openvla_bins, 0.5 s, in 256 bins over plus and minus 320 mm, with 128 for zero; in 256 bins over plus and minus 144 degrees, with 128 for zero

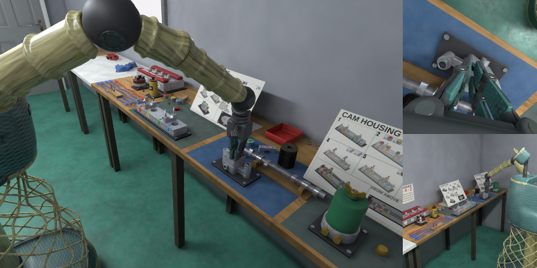R 136 78 973, -2 86 50, -79 -32 53, 8. Base. Camera 641, 2 -87 -49

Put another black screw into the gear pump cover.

129 130 125 127 177 156 0 128 128 128
